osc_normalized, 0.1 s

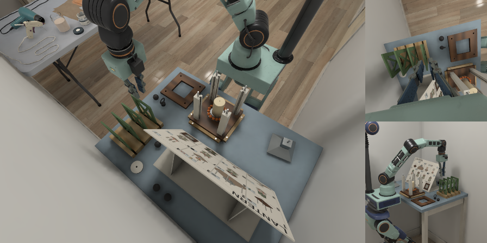R 511 -175 220, -1 -9 -100, -100 -3 1, 18. Base. Camera 692 203 698, -33 -33 -88, -63 78 -6

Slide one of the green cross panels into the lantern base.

[0.006, -0.006, -0.035, 0.000, -0.005, -0.009, 0.74, 0.000, 0.000, 0.000]
